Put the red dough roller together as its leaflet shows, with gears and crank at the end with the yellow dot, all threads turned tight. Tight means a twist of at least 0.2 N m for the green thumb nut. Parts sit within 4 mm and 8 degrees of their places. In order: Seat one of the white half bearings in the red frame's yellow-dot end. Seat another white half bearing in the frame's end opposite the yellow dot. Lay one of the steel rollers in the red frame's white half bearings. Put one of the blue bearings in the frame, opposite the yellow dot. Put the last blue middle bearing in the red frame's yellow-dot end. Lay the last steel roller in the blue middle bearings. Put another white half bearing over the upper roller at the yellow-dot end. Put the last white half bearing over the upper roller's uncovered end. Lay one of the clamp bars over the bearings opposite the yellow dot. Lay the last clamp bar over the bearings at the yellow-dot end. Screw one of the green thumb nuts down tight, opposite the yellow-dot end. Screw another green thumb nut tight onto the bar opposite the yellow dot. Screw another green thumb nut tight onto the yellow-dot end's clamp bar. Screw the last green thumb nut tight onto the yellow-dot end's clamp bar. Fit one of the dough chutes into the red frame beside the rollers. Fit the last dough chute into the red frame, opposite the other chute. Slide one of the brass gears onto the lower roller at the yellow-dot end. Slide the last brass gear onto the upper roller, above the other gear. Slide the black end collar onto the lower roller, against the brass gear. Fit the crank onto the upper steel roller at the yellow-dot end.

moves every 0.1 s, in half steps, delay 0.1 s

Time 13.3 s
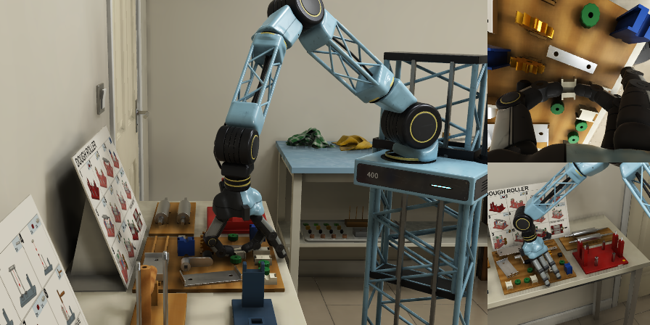C513 R497635599502598519594492533018t500478657i530600674m500519659r470600674e532493667

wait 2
Rt500505498i500499500m500492497
Rt500501499i500499500m500498499
Rt500499500i500501500m500501500
Ri500501500
Rt500499500m500501500
Rt500499500m500501500
Rt500496500m500503500
Rt500495500m500504500
Rt500496500m500504500
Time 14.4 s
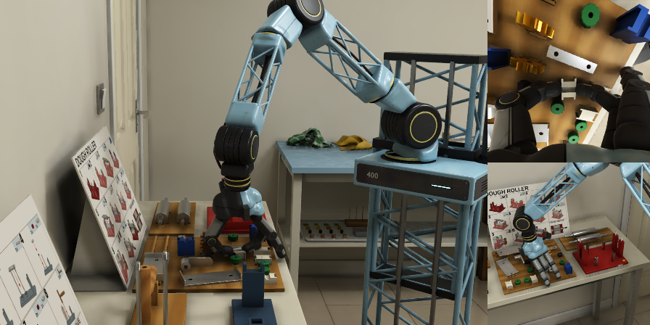C513 R496635599502598519594492533023t500475658i530600675m500522659r470600674e532493667

Rt500498500i500502499m500502500r500502499
R500498500i500503498r500503498
R498490503500500503500i500507496r500507496
R495480507t500501500i500512493r500511493
R496474509i500514491r500514490
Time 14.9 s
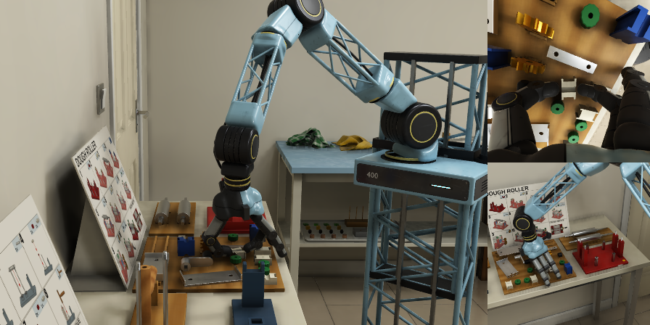C513 R496635600501598519594492533030t500472657i530603673m500525659r470603673e532492667

R496474509i500514489r500513491
R498482506i500511491m500500501r500512491
R499490502i500509493r500508493
Ri500509492r500504496
Ri500505496r500503497
